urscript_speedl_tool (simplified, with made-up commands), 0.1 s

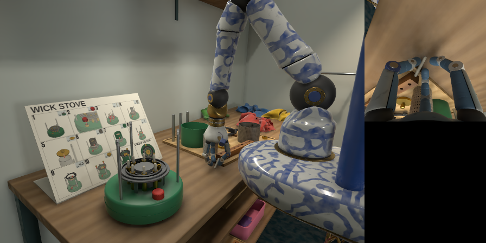R 130 367 805, 1 100 5, -91 -1 42, 22, tips 0 -19 147, 17 9 146, -16 9 146. Base. Camera 394, 0 25 97, 100 -1 0

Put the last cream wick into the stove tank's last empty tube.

speedl(in_tool([-0.003, -0.001, 0.015, 0.03, -0.04, -0.03]), a=5)
rq_move(215)
set_thumb([0.000, 0.000, 0.000])
set_index([0.000, 0.000, 0.000])
set_middle([0.000, 0.000, 0.000])
set_base([0.000, 0.000, 0.00])
